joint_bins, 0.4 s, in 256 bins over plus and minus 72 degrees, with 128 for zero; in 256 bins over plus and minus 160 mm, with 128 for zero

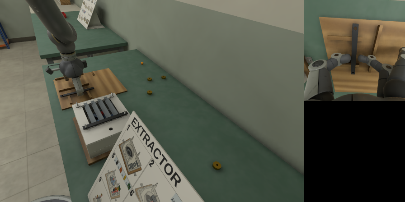R joints -31 43 12 107 -25 36 -42, 457 341 14, 0 0 -100, 7 100 0, 18, tips 0 -22 158, 30 125 157, 0 20 160, -30 125 157. Torso joints 823. Base. Camera 344 -406 511, 48 62 -63, 81 -58 5

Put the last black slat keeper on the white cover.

128 128 128 128 128 128 128 8 128 133 128 128 128 128 128 121 127 128 128 128 128 128 128 128
